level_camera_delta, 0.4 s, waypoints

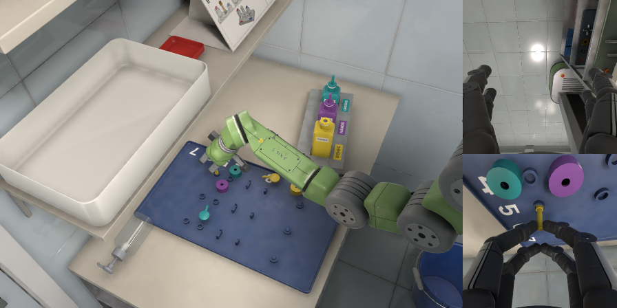R -124 974 784, -39 86 31, -62 0 -78, 3, tips 18 -9 147, 18 10 147, -18 7 146, -18 -6 146. L -259 910 109, 0 100 0, 51 0 86, 126, tips 18 74 147, 18 -74 147, -18 -74 147, -18 74 147. Base. Camera 1873, -5 77 64, 100 7 0

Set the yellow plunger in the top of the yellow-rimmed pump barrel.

R559434507500492500497t500504498i500493498m500496498r500504498 L500500500500500500500 B500500500
